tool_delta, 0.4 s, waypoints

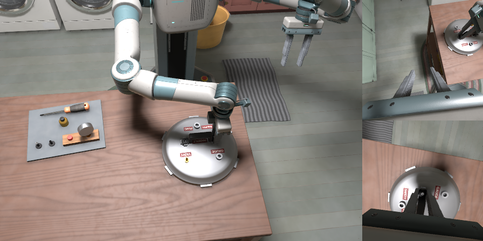R 161 1041 587, 0 100 0, 13 0 -99, 26. L 442 864 813, -3 93 -36, -100 -5 -7, 52. Base. Camera 1109, 2 85 53, 100 -3 0

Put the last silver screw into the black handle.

R495500454500500500500 L500500500500500500500 B500500500
